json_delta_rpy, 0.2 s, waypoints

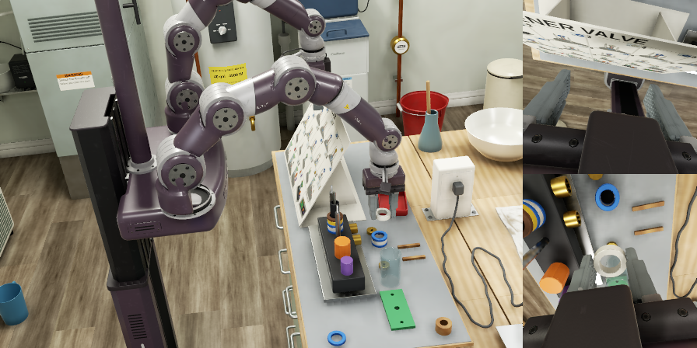R 534 -138 159, -1 0 -100, 100 -1 -1, 39. L 425 234 314, 0 0 -100, 0 -100 0, 94. Base. Camera 221 -1419 1131, 1 84 -54, 99 -7 -9

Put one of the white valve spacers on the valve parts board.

{"right": {"position": {"x": 2.3, "y": -1.1, "z": -62.9}, "rotation": {"roll": 0.0, "pitch": -0.9, "yaw": 0.0}, "grip": 0.36}, "left": {"position": {"x": -0.4, "y": 0.2, "z": 0.2}}, "base": {"forward": 0.1, "left": 0.1, "turn_left": 0.0}}
